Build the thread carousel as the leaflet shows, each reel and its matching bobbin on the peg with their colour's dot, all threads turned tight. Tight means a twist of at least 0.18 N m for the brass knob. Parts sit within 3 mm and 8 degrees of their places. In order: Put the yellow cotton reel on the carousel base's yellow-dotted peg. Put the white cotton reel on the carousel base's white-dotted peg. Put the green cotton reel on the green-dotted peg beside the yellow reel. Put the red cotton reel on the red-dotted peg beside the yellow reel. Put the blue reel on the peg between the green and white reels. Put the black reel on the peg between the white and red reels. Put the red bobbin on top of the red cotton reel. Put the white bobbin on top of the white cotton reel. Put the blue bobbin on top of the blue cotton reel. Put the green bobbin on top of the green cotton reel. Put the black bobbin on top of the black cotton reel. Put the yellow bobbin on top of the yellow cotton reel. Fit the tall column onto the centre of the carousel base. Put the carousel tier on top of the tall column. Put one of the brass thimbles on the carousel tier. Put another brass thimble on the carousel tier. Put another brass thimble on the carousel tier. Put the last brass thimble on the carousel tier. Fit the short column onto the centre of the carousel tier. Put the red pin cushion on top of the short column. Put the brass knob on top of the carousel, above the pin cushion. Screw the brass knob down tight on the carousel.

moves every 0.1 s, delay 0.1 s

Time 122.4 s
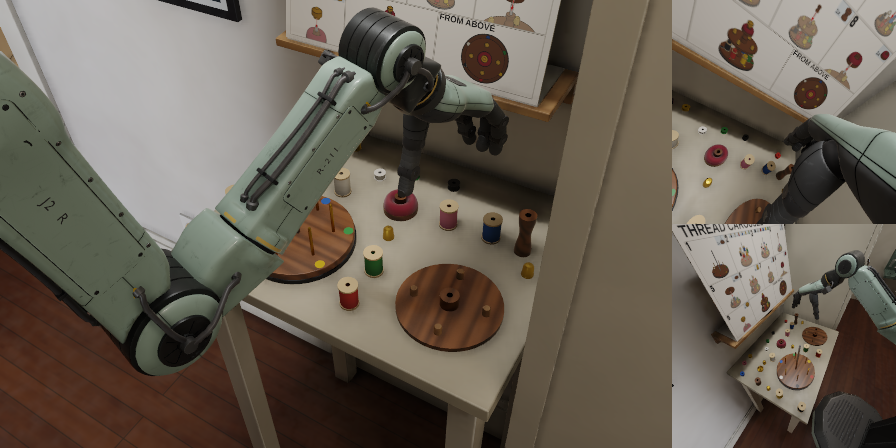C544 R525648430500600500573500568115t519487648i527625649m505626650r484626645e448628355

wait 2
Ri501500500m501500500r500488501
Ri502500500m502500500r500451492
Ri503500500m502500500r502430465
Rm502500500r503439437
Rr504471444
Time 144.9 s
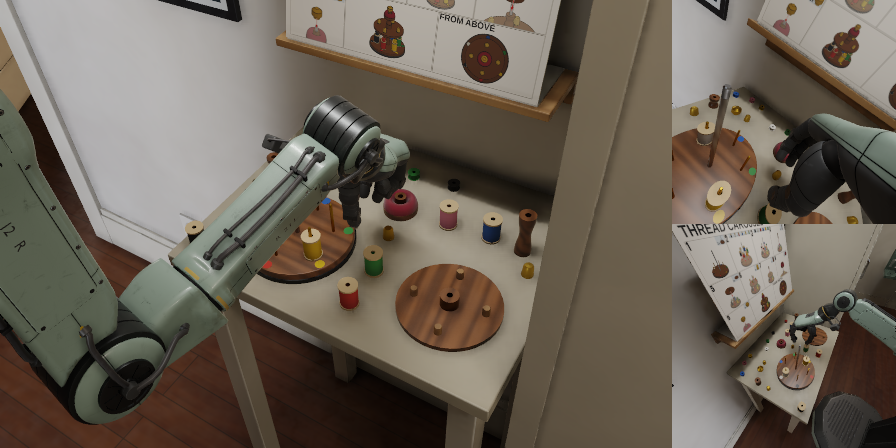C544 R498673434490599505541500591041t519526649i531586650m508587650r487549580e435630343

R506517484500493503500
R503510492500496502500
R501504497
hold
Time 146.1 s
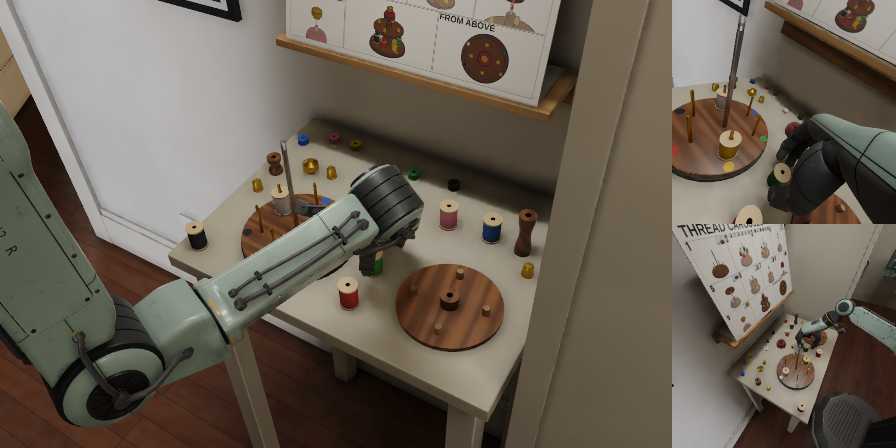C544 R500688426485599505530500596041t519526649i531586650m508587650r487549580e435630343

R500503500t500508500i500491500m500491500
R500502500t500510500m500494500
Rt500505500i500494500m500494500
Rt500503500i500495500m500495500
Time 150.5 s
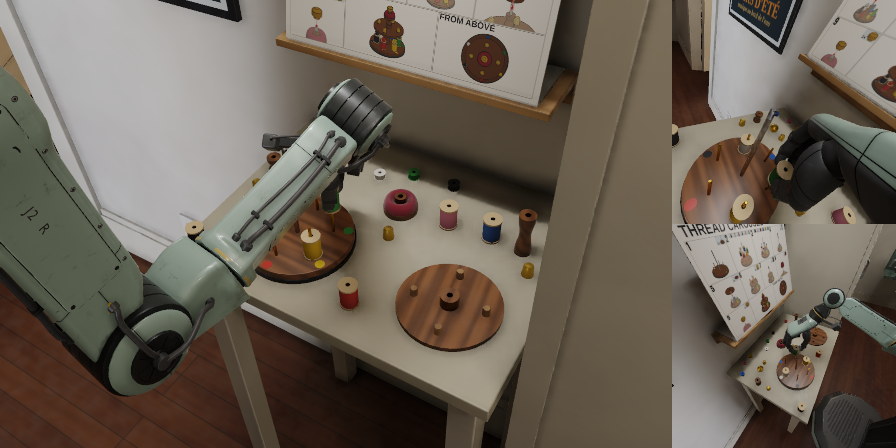C544 R485673444484599501504500600021t519536648i530575650m507576650r487551567e441629350

R501516500
R500517500
R500517500
R500514500
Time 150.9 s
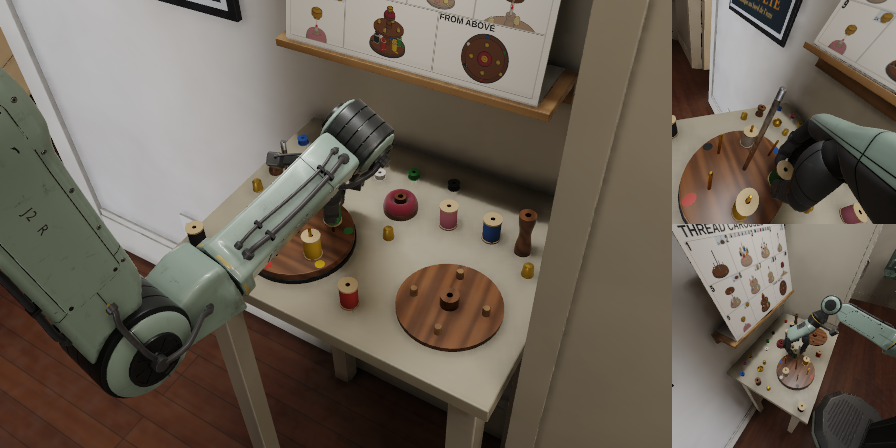C544 R485680444484599500504500600021t519536648i530575650m507576650r487551567e440629350

R500511500
R500507499
R500505500t500506499i500496499m500497499
R500503500t500502500i500499500m500499500
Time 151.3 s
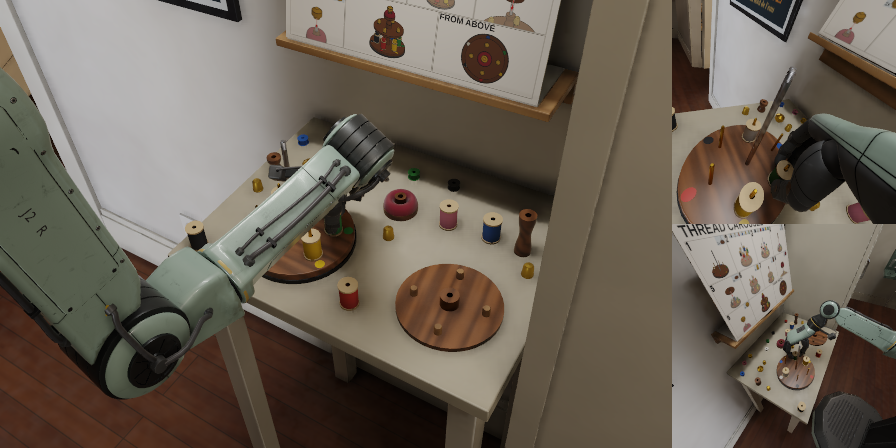C544 R485685444484599500504500600021t519536648i530575650m507576650r487551567e440629350

Rt500499500i500501500m500501500
hold
R500501500t500499500i500501500m500501500
Ri500501500m500501500
Rt500497500i500503500m500503500
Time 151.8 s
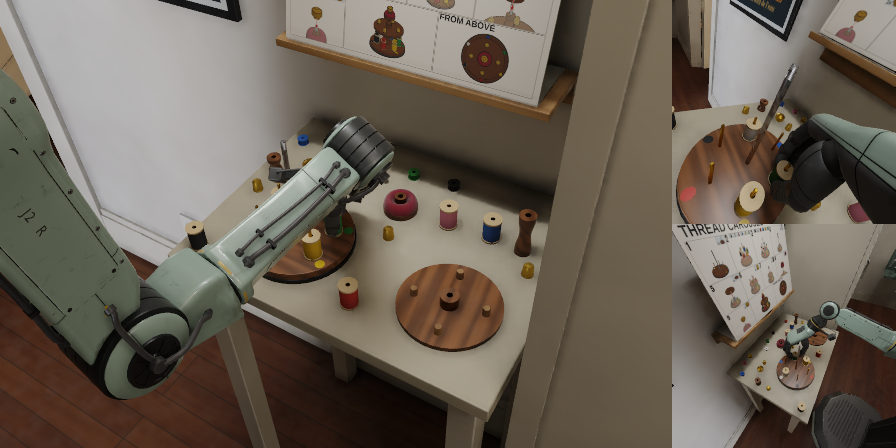C544 R485685444484599501504500600024t518534648i531577650m507578650r487551567e440629349

Rt500496500i500504500m500504500
Rt500497500i500504500m500504500r500499501
R500498500t501499500i500503500r500498506
R500492500t501500500r500497508
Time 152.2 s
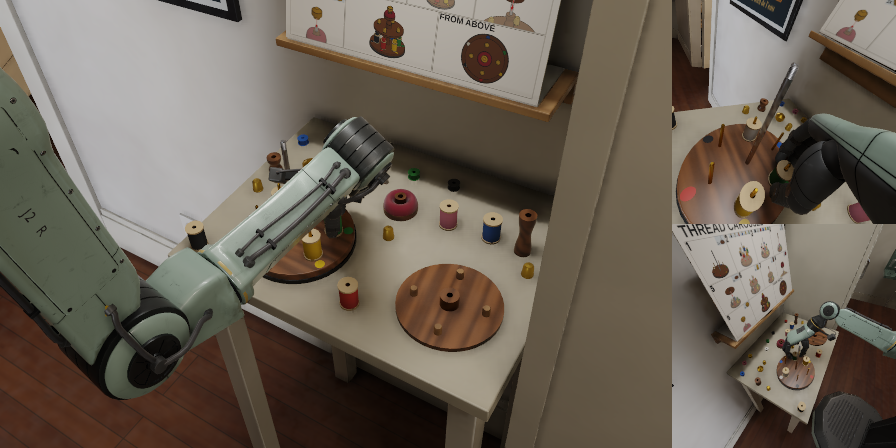C544 R485685444484599501504500600032t518530648i531581650m508582650r487551568e440629349

R500485499t501499500i500502500m501501500r500498508
R501478497t501496500i500504500m501504500r500499506
R501475493500499499500r500500504
R502478486500496496500
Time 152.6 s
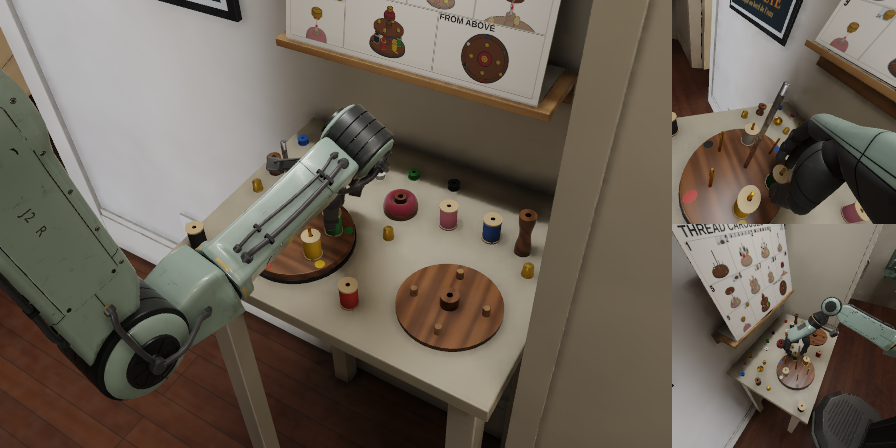C544 R485679444484599501504500600035t519529648i531583650m508584650r487548577e440630349

R504484478500494494500
R505495471500493492500r500500501
R505505466500492490500
R505512464500491490500
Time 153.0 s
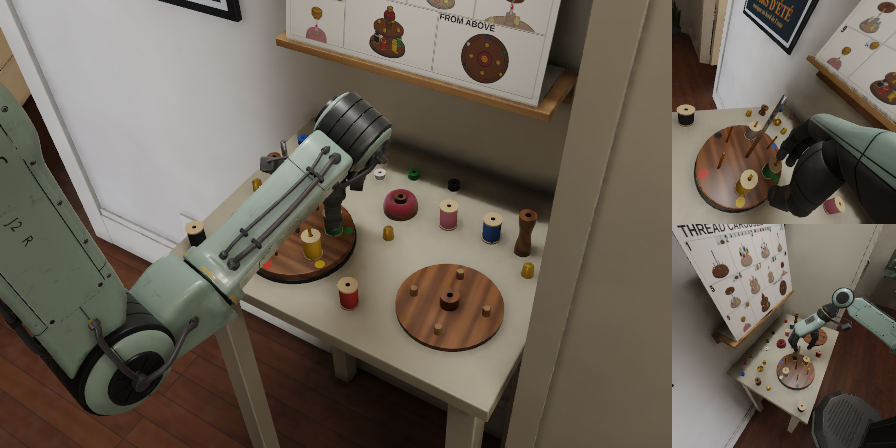C544 R486672434494600500496499600041t520527648i531586650m508586650r487548579e436630345

R505515464501491490500
R504512468501492491500
R503508472501494492500
R504507477501495494500
